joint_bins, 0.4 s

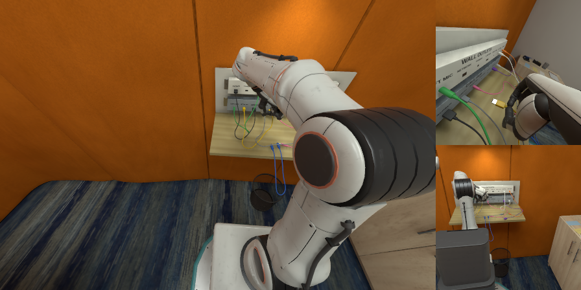R joints -12 6 96 -71 98 83, 597 -48 1000, 17 -5 -98, -1 -100 5, 0, tips 24 62 153, 26 83 155, 9 63 92, -14 60 82, -31 58 75. Torso joints 353. Base. Camera 19 162 1418, 67 4 -74, 7 -100 0

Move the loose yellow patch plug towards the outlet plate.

129 150 89 121 146 117 0 128 128 128 128 128 128 128 127 131 128 127 129 128 128 129 128 128 128 128
